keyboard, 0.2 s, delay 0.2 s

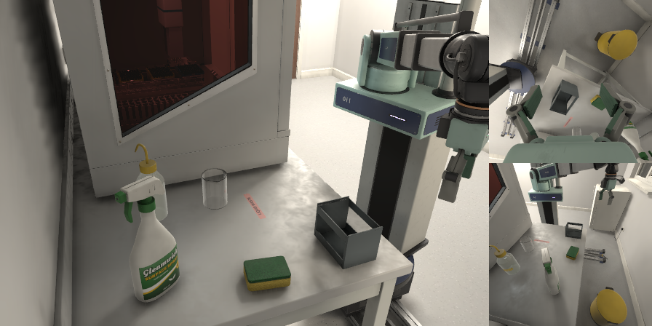R 376 375 592, 1 100 -4, -64 -2 -77, 96. Camera 646, 0 48 88, 100 0 0

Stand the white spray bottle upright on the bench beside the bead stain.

> a46 f8 s6 i4 j5
